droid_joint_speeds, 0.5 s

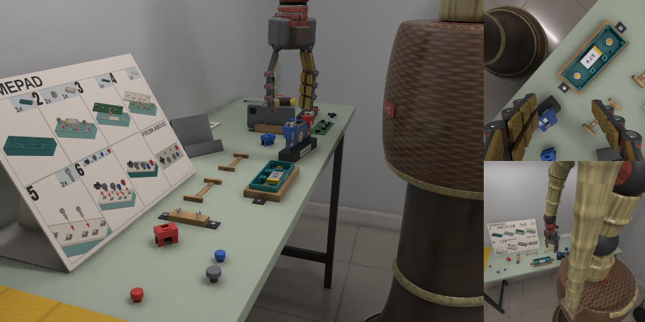R joints 3 -5 69 94 2 22 -117, 424 -16 163, 0 1 -100, 93 36 1, 76. Torso joints 394. Base. Camera 586 939 382, -6 -94 -35, -100 6 0

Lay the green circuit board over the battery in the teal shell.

[0.66, -0.15, 0.01, 0.18, 0.00, -0.05, 0.69, 0.37, -0.005, 0.000, 0.000, 0.000]
